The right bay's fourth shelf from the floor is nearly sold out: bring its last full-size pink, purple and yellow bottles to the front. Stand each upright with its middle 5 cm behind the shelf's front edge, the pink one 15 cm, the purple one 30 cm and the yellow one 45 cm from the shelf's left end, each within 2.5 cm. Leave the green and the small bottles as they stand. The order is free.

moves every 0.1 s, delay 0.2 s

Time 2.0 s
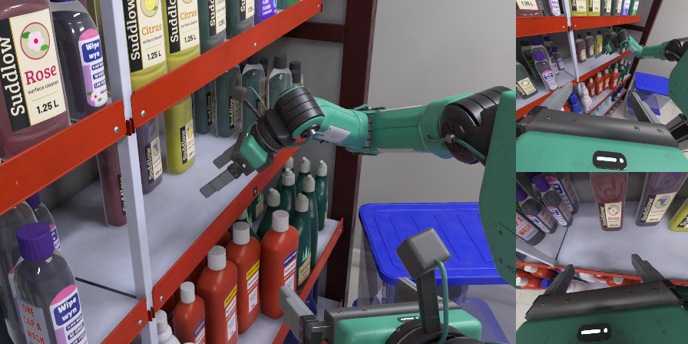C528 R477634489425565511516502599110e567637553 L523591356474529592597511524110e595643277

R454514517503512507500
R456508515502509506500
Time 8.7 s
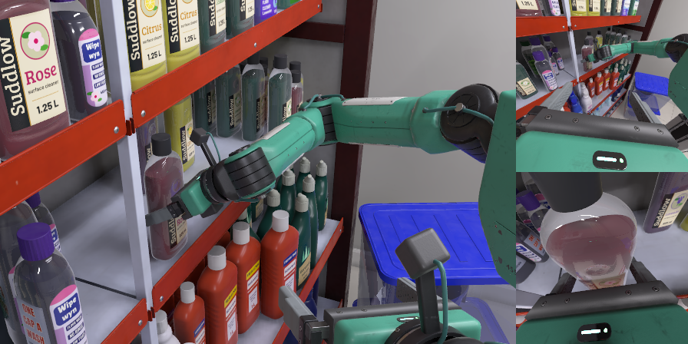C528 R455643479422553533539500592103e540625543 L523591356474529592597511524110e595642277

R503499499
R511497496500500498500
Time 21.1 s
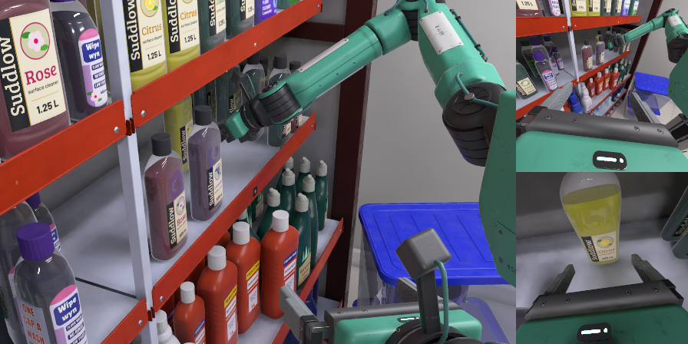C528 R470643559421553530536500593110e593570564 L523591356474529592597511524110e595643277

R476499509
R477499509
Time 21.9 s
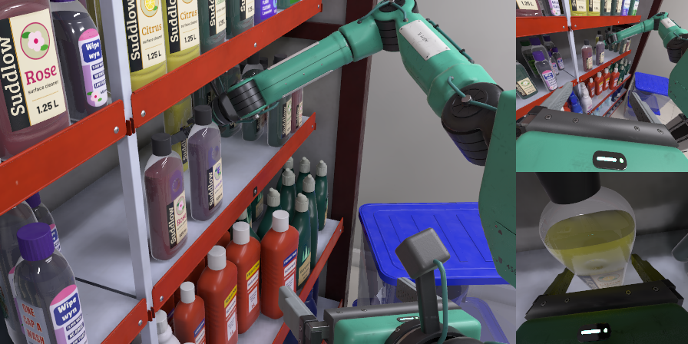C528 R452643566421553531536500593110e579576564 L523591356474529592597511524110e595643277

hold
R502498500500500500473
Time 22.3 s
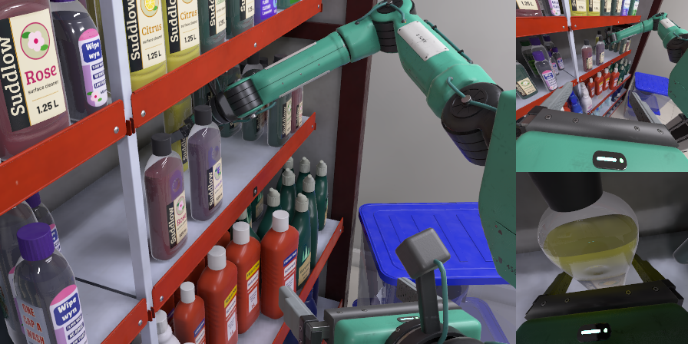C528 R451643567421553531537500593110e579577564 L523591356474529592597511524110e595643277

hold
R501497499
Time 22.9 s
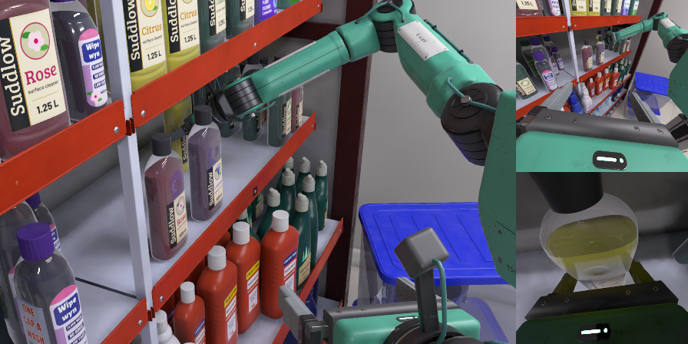C528 R450642567421554531536500593087e579576563 L523591356474530592597510524110e595643277

R503491499
hold
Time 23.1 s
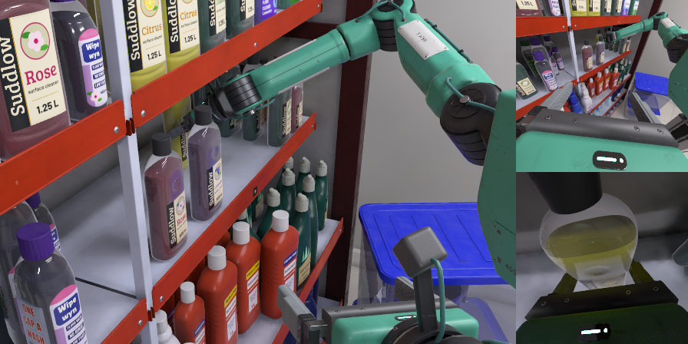C528 R450641567421554531536500593087e579576563 L523591356474530592597510524110e595643277

R502496499
hold
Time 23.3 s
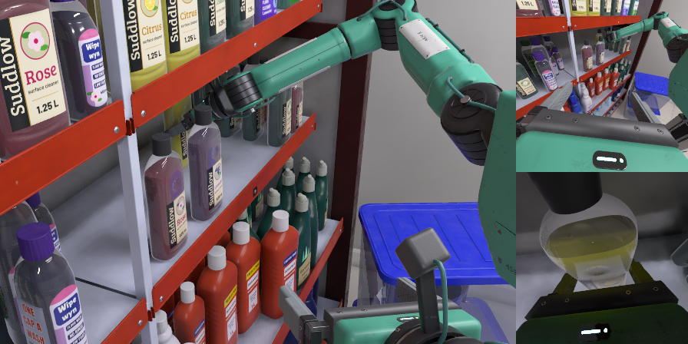C528 R451640567421554531536500593087e579575563 L523591356474529592597511524110e595643277

R507497497
R516496493
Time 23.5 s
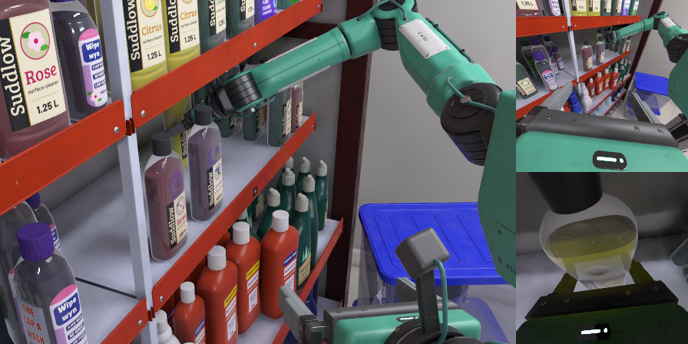C528 R451640567421554531536500593087e579575563 L523591356474529592597510524110e595643277

R525496489
R533496485500500501500e519489500
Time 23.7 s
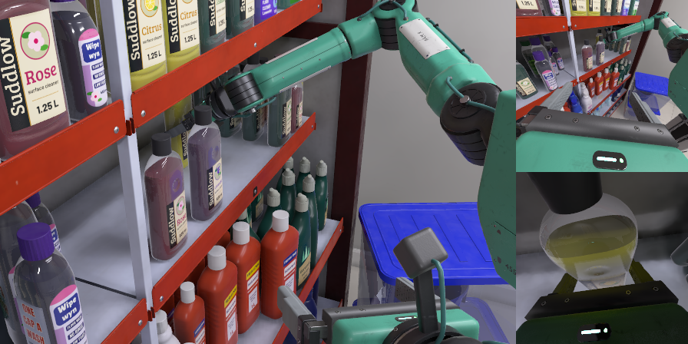C528 R452640566421554531536500593087e580575563 L523591356474530592597510524110e595643277

R536496484e520488499
R536496482500501501500
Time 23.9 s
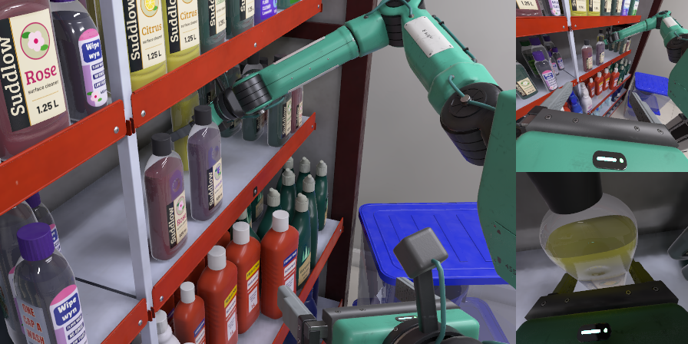C528 R457640564421553531537500593087e583573564 L523591356474529592597510524110e595643277

R535497481
R535498480500501500500
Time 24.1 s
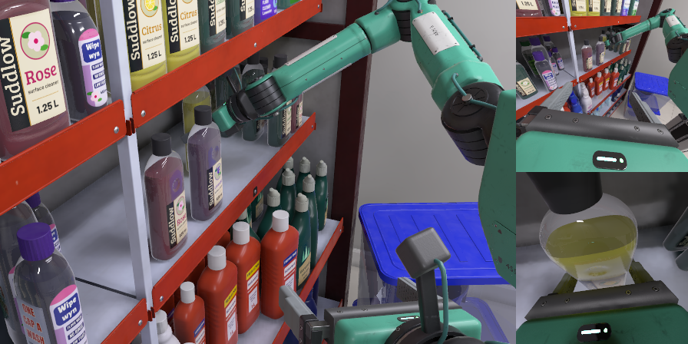C528 R465639561421553531537500593087e588570564 L523591356474529592597511524110e595642277

R535497481500502500500
R534496481
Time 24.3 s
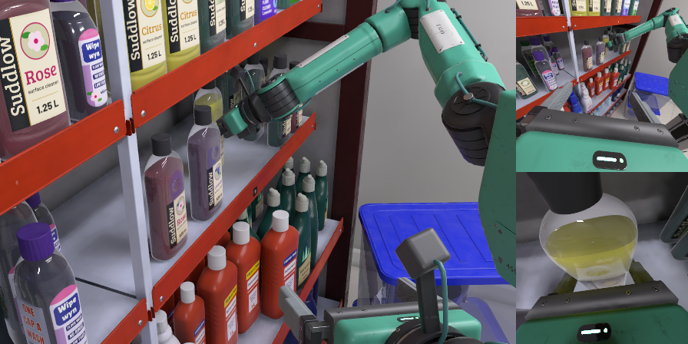C528 R472639557421553532538500593087e593569563 L523591356474529592597510524110e595643277

R529499484
R520504488
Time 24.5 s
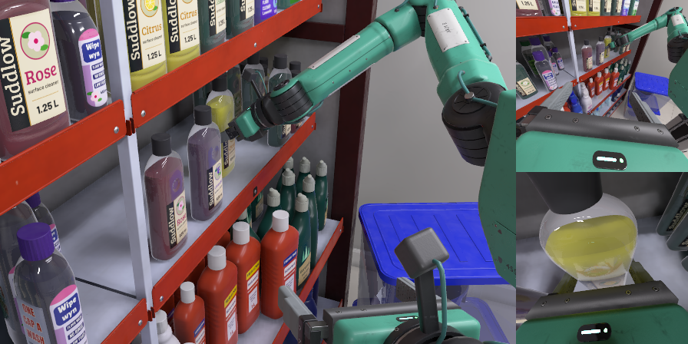C528 R479639553422553533539500592087e598567563 L523591356474529592597510524110e595643277

R512507493
R506508497
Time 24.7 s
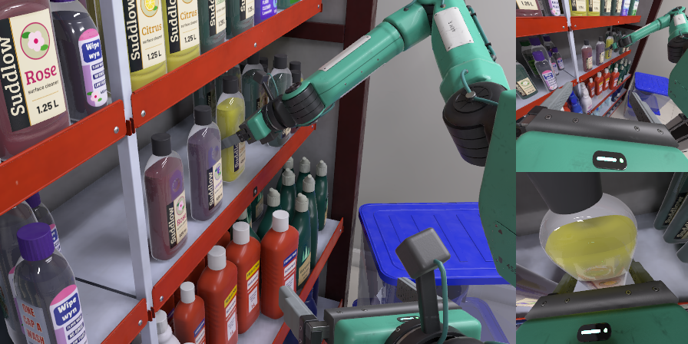C528 R484640550422553533539500592087e602567563 L523591356474529592597511524110e595643277

R503504499
R502500499
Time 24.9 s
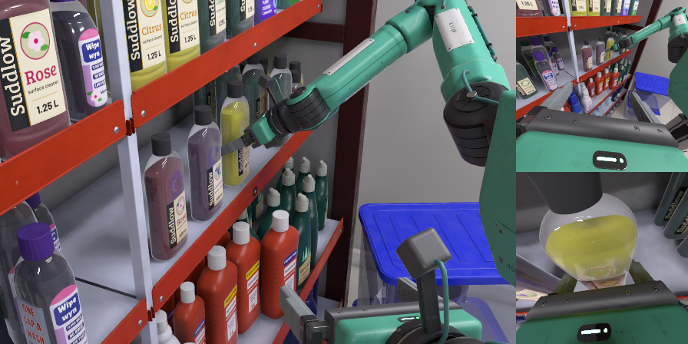C528 R486642549422553533539500592087e603567563 L523591356474529592597511524110e595642277

hold
hold
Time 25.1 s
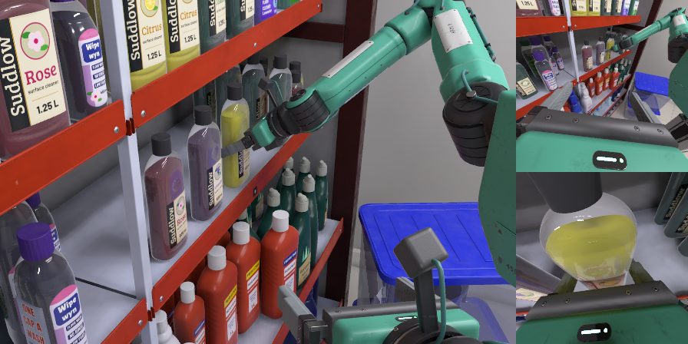C528 R486643549422553533539501592087e603568563 L523591356474529592597510524110e595642277

hold
R502497499
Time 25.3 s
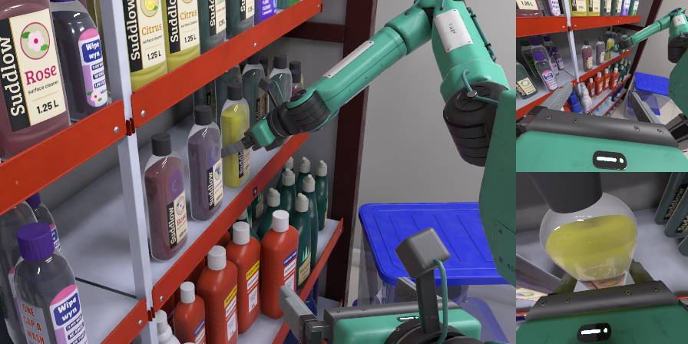C528 R486643549422553533539501592087e603568563 L523591356474529592597511524110e595642277

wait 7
R502498499500500500523
hold
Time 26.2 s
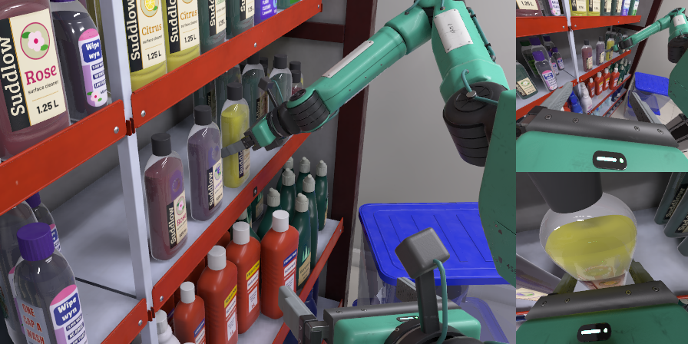C528 R486643549422553533539500592087e603568563 L523591356474529592597511524110e595642277

hold
hold
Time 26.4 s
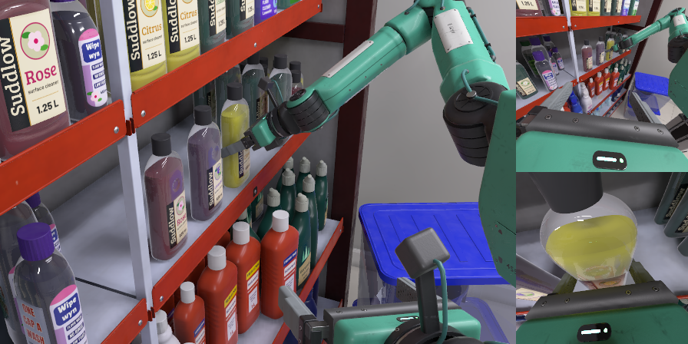C528 R486643549422553533539501592099e603568563 L523591356474529592597511524110e595642277

R503500499
R511499495500500498500
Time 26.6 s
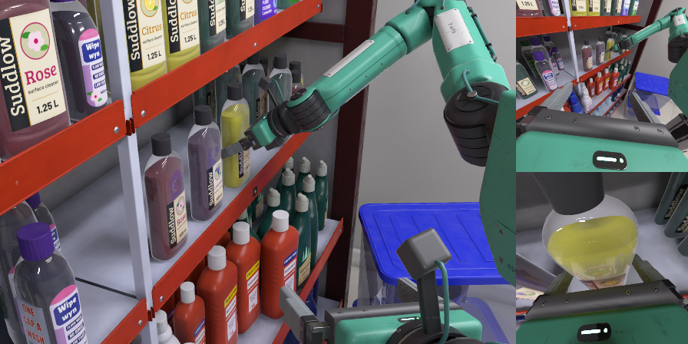C528 R486643549422553533539500592110e603568563 L523591356474529592597511524110e595642277

R522498491499501496500
R535496485498501494500
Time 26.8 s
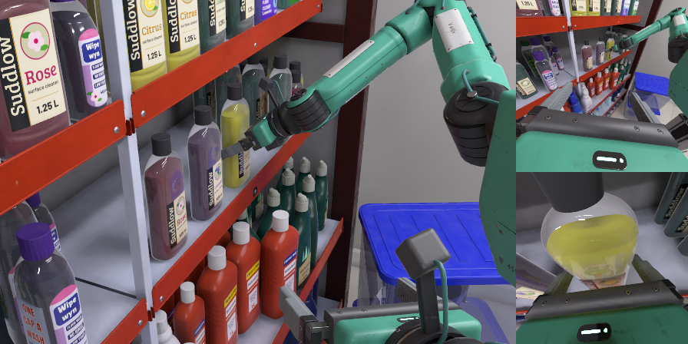C528 R486643549422553533539500592110e603568563 L523591356474529592597510524110e595642277

R542495482497500493500
R541495482497500494500
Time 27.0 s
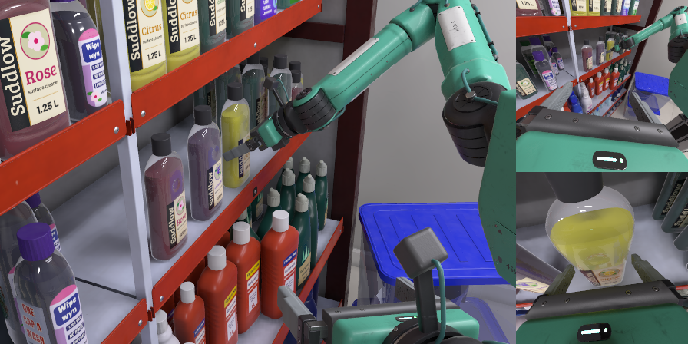C528 R491643547424556533540500592110e605566562 L523591356474529592597510524110e595642277

R534497486498500496500
R524499490499500497500
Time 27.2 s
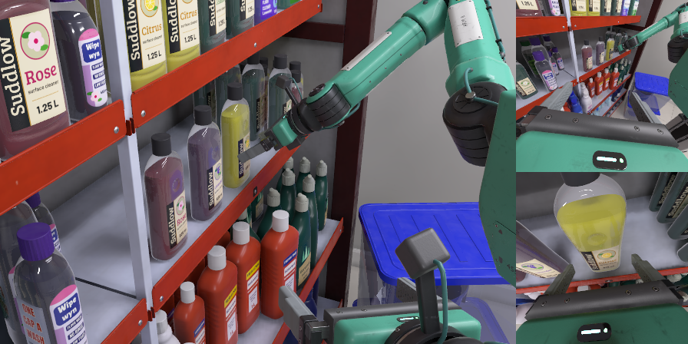C528 R500642543427561532540500592110e611561560 L523591356474529592597511524110e595642277

R515500493499500498500
R508500497
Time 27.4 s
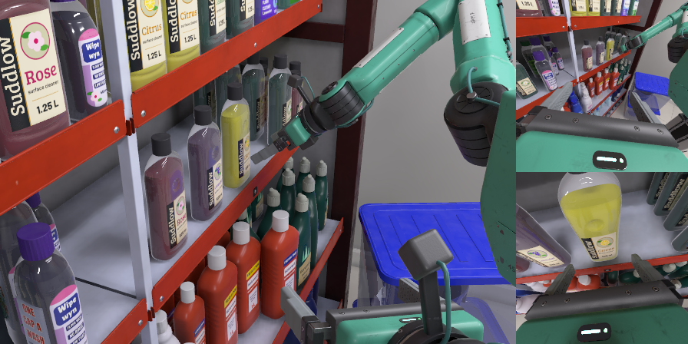C528 R507641540429563531540500592110e616558558 L524591356474529592597511524110e595643277

hold
hold
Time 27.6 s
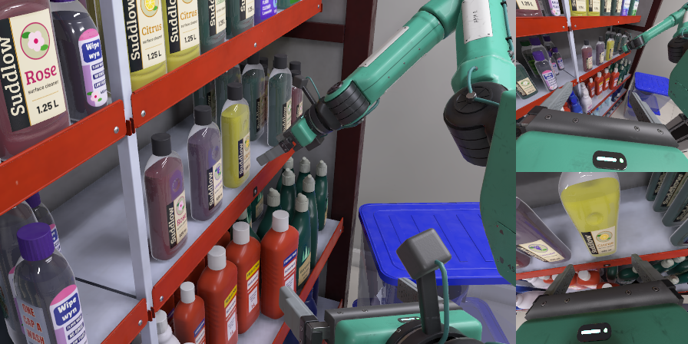C528 R509642539429564531540500592110e618557557 L523591356474529592597511524110e595642277

hold
hold
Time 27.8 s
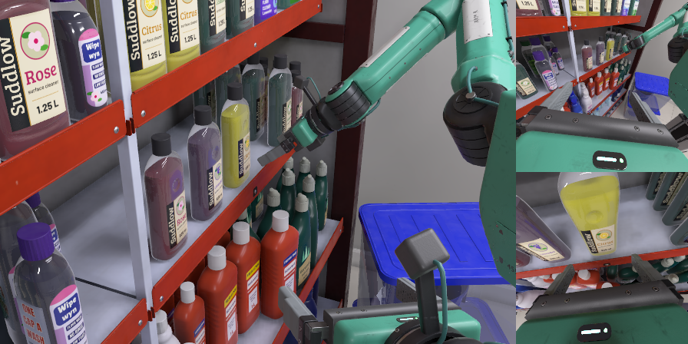C528 R509642539429564531540500592110e618557557 L523591356474529592597510524110e595642277

hold
hold
